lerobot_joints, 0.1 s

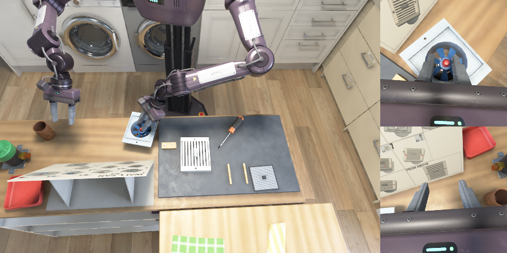R joints 28 57 -31 107 -55 -43 -83, 586 -284 226, 65 2 -76, 3 -100 0, 53. L joints 57 34 -92 102 -30 -36 -94, 479 -31 106, 43 -42 -80, -69 -72 1, 30. Torso joints 897. Base. Camera 937 237 1000, -48 -6 -87, -20 98 4
{"right_j1.pos": 28.2, "right_j2.pos": 56.5, "right_j3.pos": -30.5, "right_j4.pos": 107.3, "right_j5.pos": -55.2, "right_j6.pos": -42.7, "right_j7.pos": -82.6, "right_grip.pos": 48, "left_j1.pos": 57.5, "left_j2.pos": 33.6, "left_j3.pos": -92.4, "left_j4.pos": 102.1, "left_j5.pos": -30.1, "left_j6.pos": -36.0, "left_j7.pos": -94.3, "left_grip.pos": 27, "t1.pos": 897.3, "forward.pos": 0.0, "left.pos": 0.0, "turn_left.pos": 0.0}

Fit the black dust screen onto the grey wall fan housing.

{"right_j1.pos": 28.2, "right_j2.pos": 56.5, "right_j3.pos": -30.5, "right_j4.pos": 107.4, "right_j5.pos": -55.3, "right_j6.pos": -42.9, "right_j7.pos": -82.5, "right_grip.pos": 48, "left_j1.pos": 58.3, "left_j2.pos": 40.5, "left_j3.pos": -90.2, "left_j4.pos": 108.0, "left_j5.pos": -32.2, "left_j6.pos": -37.1, "left_j7.pos": -90.8, "left_grip.pos": 27, "t1.pos": 897.2, "forward.pos": 0.0, "left.pos": 0.1, "turn_left.pos": 0.0}
